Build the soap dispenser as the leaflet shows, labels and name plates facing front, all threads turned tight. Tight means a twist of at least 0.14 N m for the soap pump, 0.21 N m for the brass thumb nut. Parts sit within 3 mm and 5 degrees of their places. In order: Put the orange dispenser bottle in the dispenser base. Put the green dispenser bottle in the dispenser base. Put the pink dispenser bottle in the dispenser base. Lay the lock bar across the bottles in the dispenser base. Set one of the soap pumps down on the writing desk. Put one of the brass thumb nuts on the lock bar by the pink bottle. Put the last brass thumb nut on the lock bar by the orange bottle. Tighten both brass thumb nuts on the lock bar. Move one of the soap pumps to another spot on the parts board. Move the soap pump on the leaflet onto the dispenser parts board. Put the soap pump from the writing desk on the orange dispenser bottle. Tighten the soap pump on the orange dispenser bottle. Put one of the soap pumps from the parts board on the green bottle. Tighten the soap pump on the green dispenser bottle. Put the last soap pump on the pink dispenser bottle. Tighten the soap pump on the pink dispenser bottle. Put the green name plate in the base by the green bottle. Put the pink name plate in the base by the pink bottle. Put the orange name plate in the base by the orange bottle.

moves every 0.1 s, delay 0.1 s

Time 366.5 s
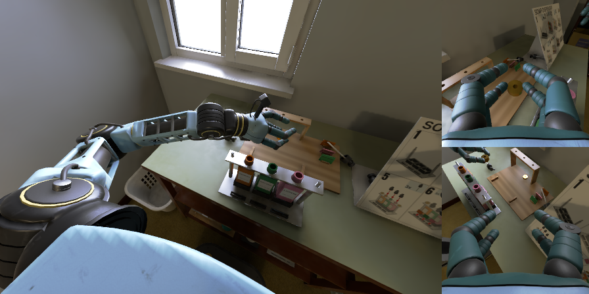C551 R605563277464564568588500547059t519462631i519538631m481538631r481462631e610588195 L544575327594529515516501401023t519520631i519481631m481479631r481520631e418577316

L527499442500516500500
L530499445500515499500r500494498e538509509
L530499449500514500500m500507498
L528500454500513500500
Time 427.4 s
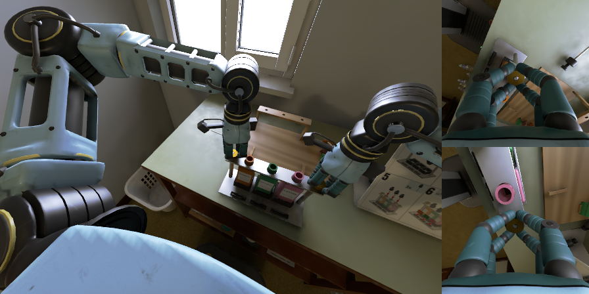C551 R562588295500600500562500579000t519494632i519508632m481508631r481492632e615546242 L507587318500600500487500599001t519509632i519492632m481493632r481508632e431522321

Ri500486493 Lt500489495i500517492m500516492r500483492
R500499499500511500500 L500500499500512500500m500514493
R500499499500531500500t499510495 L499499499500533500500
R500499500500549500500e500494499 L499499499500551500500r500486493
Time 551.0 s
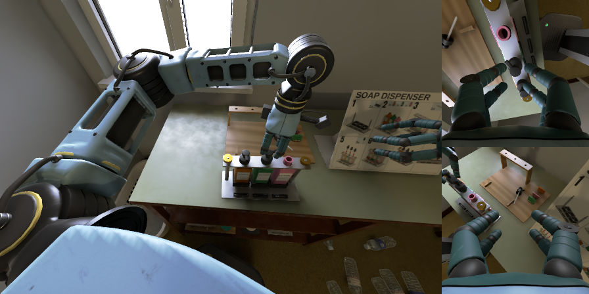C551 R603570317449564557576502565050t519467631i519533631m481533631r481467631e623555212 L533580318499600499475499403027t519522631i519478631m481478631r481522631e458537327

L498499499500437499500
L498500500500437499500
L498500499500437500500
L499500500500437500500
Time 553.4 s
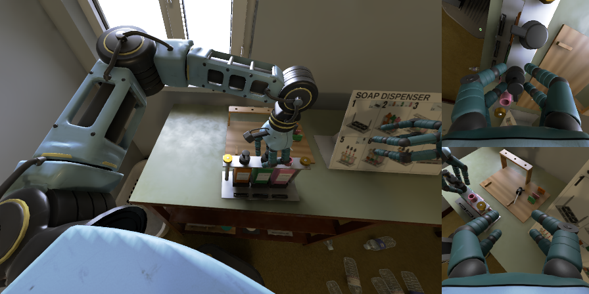C551 R603570317449564557576502565050t519467631i519533631m481533631r481467631e623555212 L533592318499600500471500596027t519521631i519479631m481478631r481522631e457528324

hold
Lt500495500i500505500m500504500r500496500
hold
Lt500495500i500505500r500496500
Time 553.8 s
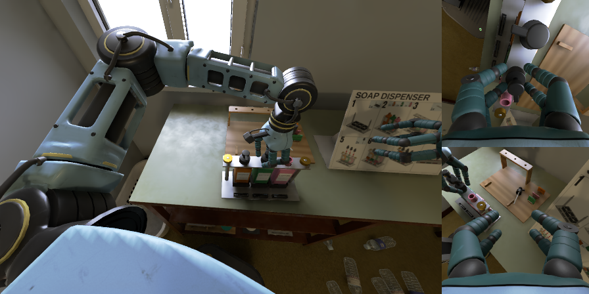C551 R603570317449564557576502565050t519467631i519533631m481533631r481467631e623555212 L533592318499600500471500596022t519519631i519481631m481480631r481521631e457528325

Lt500495500i500505500m500504500r500496500
Lt500495500i500505500r500496500
Lt500495500i500505500m500504500r500496500
Li500505500m500504500r500496500
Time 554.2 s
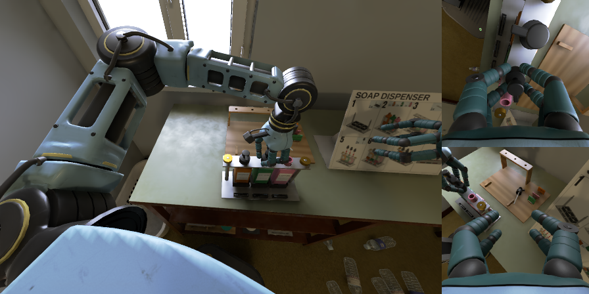C551 R603570317449564557576502565050t519467631i519533631m481533631r481467631e623555212 L533592318499600500471500596011t519513631i519486631m481484631r481516631e457528325

Lt500500499i500500499m500501501r500500501
Lt500494497i500509496m500507497r500492497
Lt500488495i500517492m500515493r500484493
L498500499500503500500t500487494i500520491m500518491r500481491
L498499499500523500500t500491496i500514494m500513494r500486494
L498499500500545500500i500513494
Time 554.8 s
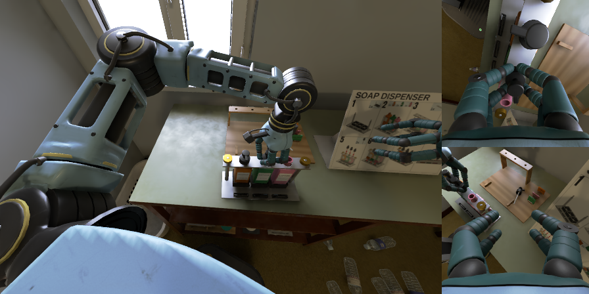C551 R603570317449564557576502565050t519467631i519533631m481533631r481467631e623555212 L533592318499600500474500596001t519508629i519491630m481487630r481513630e457528325

L499499500500560500500t499493497i500513493m500514494r500485493
L499499499500565500500t499491496i500516492m500516493r500483492
L499499499500566500500t499490495i500518491m500518492r500481491
L499499499500566500500t499489495i500519490m500519491r500480490
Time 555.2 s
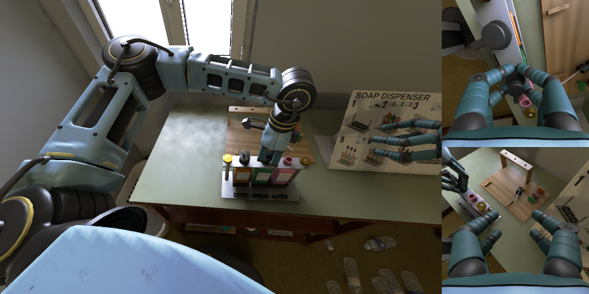C551 R603570317449564557576502565050t519467631i519533631m481533631r481467631e623555212 L533592318500600500544500590001t519508629i519491630m481487630r481513630e457531325

L499499499500566500500
L498499499500567499500
L498499499500567500500
L498499499500567500500
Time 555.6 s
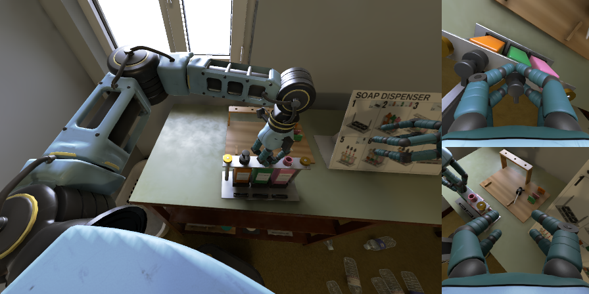C551 R603570317449564557576502565050t519467631i519533631m481533631r481467631e622555212 L533593318500600500596500528000t519507629i519491630m481488630r481513630e457535326

L499499499500566500500e500505501
L498499499500566500500
L498499499500566500500
L498499500500567500500
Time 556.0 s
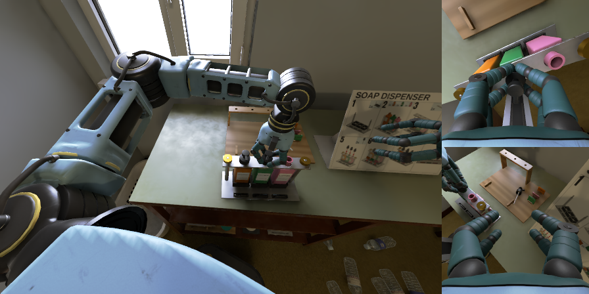C551 R603570317449564557576502565050t519467631i519533631m481533631r481467631e622555212 L533593318500600500586500449000t519507629i519491630m481488630r481513630e457537327

L499499500500567500500
L498499500500566500500
L499499499500566500500
L498499499500566500500e502502500
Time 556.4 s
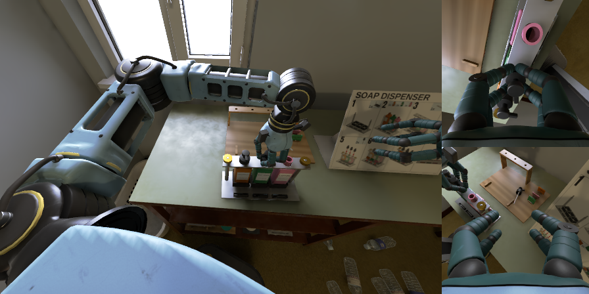C551 R603570317449564557576502565050t519467631i519533631m481533631r481467631e622555212 L533593318500600500520500402000t519507629i519491629m481488630r481513630e457540328

L498499500500567500500
L498499500500567500500
L498499500499567500500
L498499500499566500500
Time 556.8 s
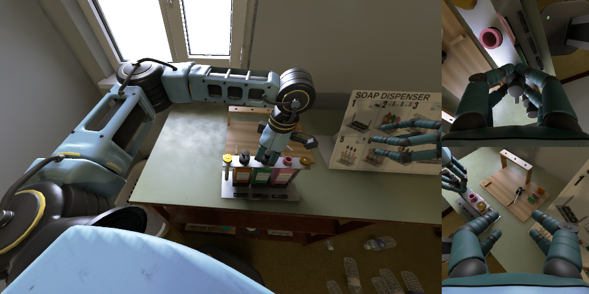C551 R603570317449564557576502565050t519467631i519533631m481533631r481467631e622555212 L533593318500600500441500419000t519507629i519491629m481488630r481513630e457541328

L498499500500566500500
L498499499500563500500
L499499499500544500500
hold
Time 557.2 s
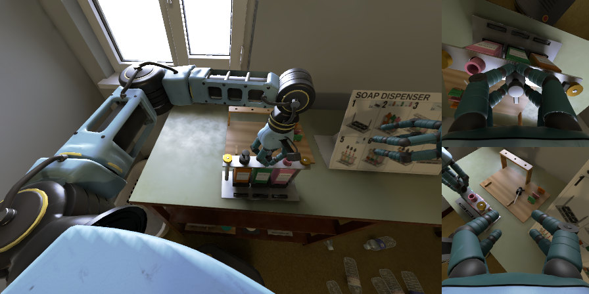C551 R603570317449564557576502565050t519467631i519533631m481533631r481467631e622555212 L533593318499600500401499485000t519507629i519491629m481488630r481513630e457543328

L499498499500506500500
Lt499495498i500512495m500512495r500487494
hold
hold
Lt499494497r500486494
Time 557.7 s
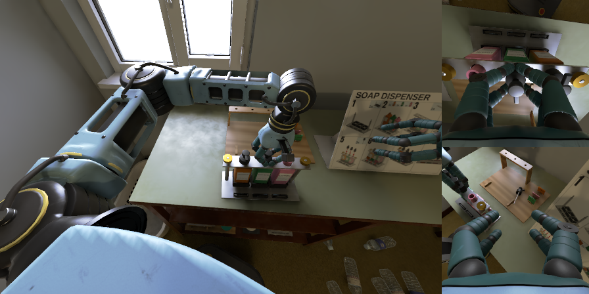C551 R603570317449564557576502565050t519467631i519533631m481533631r481467631e623555212 L533593318499600500400499496001t519508629i519491630m481487630r481514630e458543328

Lt499495498i500510495m500510496r500488495
L498497500t499503500i500501498m500503498r500496498
L498490500t499511501i500491500m500494500r500504500
L498478500t499513501i500488501m500492501r500507500
L498468500t499512501i500488501m500492501r500507500
L498468499t500506501i500493501m500495501r500505501
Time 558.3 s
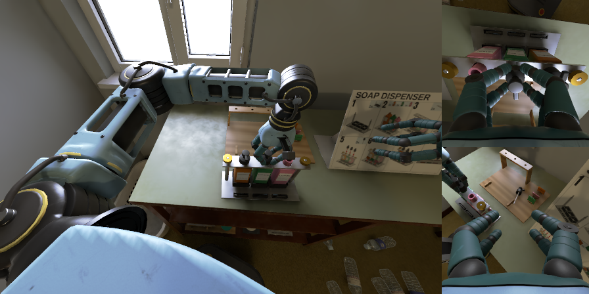C551 R603570317449564557576502565050t519467631i519533631m481533631r481467631e622555212 L533590318499600500400499496016t519517630i519484630m481483630r481517630e457542328

L499475499500487500500t500501501i500498501e502485497
L499485499500464500500t500499500
L499494499500444500500
L499499499500435500500
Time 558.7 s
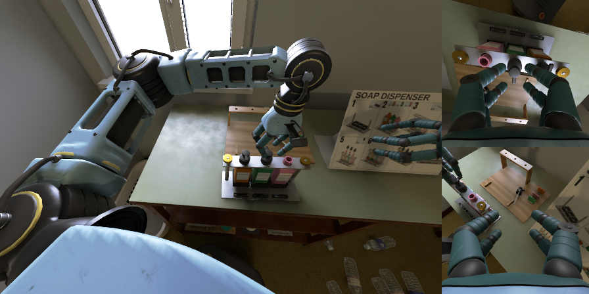C551 R603570317449564557576502565050t519467631i519533631m481533631r481467631e623555212 L533580318499600500402499479028t518522631i519478631m481478631r481522631e458537327

L499499500500432500500
L498499500500431499500r500499500
L498499500500431499500e497490498
L498500499500432500500
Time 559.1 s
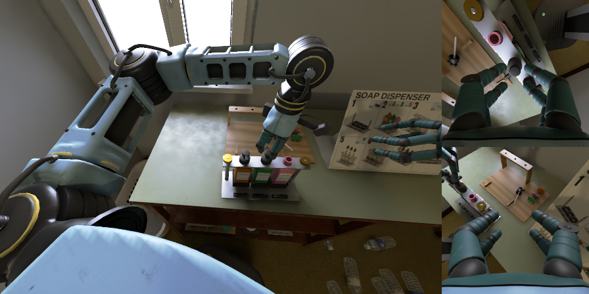C551 R603570317449564557576502565050t519467631i519533631m481533631r481467631e623555212 L533580318499600499449499414027t518521631i519478631m481478631r481522631e458535326

L499499499500432500500
L499500499500431500500
L499500500501431500500
L498500500501431500500
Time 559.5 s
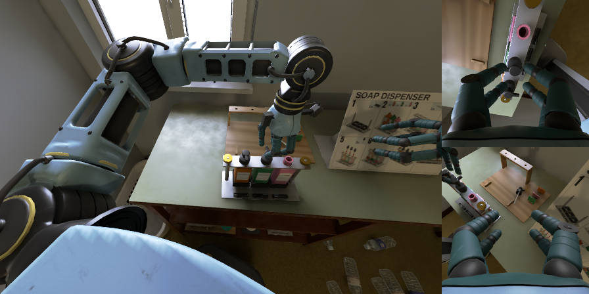C551 R603570317449564557576502565050t519467631i519533631m481533631r481467631e623555212 L533580318500600499532499405027t518521631i519478631m481478631r481521631e457531326

L498499499501432500500e498490497
L498499499500432499500
L499499499500431499500
L499499500500431500500e499489496
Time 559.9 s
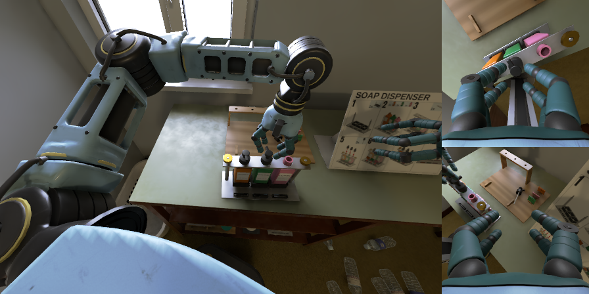C551 R603570317449564557576502565050t519467631i519533631m481533631r481467631e623555212 L533580318500600500592500462027t518521631i519478631m481478631r481521631e456528325

L499499500500431500500
L499499500500432500500
L498500499500432500500
L498500499500431500500e501487494
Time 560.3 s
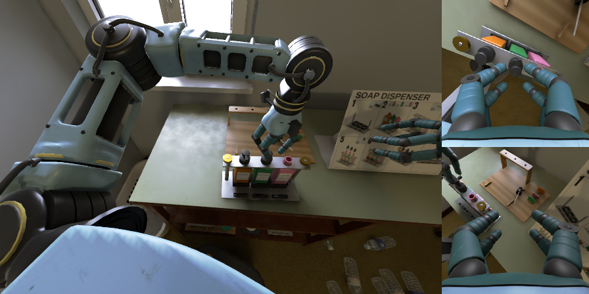C551 R603570317449564557576502565050t519467631i519533631m481533631r481467631e623555212 L533580318500600500589500545027t518521631i519478631m481478631r481521631e456524323

L499500499500431500500
L499499500500431500500
L499504500500444500500
L498513500500467500500
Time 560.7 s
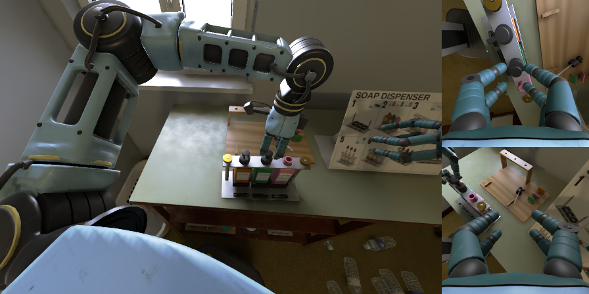C551 R603570317449564557576502565050t519467631i519533631m481533631r481467631e623555212 L533580318500600500524500597027t518521631i519479631m481478631r481521631e456520321

L498525499
L499534500
L499531499
L499518499
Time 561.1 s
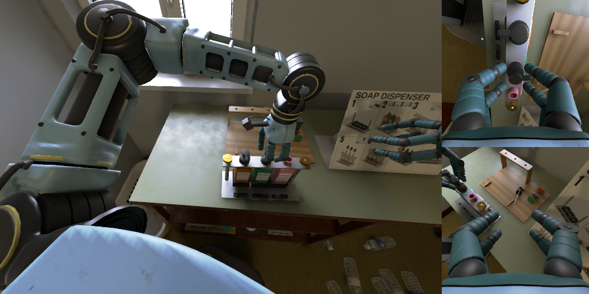C551 R603570317449564557576502565050t519467631i519533631m481533631r481467631e623555212 L533588318500600500495500600027t518521631i519478631m481478631r481521631e457521322

L498506499
hold
hold
hold
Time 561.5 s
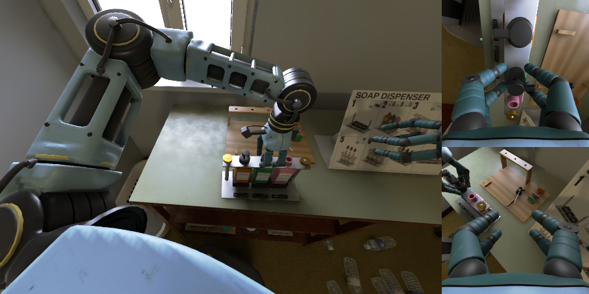C551 R603570317449564557576502565050t519467631i519533631m481533631r481467631e623555212 L533593318500600500495500600027t518521631i519478631m481478631r481521631e458523322

Lt500495500i500506500m500505500r500495500
hold
Li500506500m500505500r500495500
Lt500495500i500506500m500505500r500495500
